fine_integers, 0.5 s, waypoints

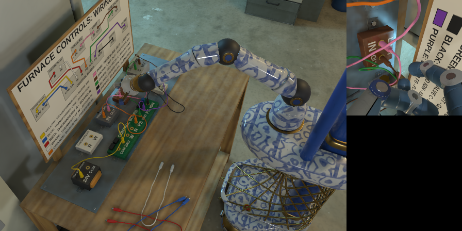R 775 155 968, 69 -28 -67, 57 -36 74, 24, tips 0 29 102, 13 7 146, -14 8 146. Base. Camera 132 1041 2071, 25 -58 -77, -91 -41 1
77501,15549,96791,20618,12159,6467,2379,0,2869,10231,1338,742,14632,-1376,755,14639,0,0,0

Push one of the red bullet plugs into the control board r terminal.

69343,18670,100583,26088,3941,10769,2374,0,2859,10238,1369,750,14620,-1300,720,14571,-2,-5,-2
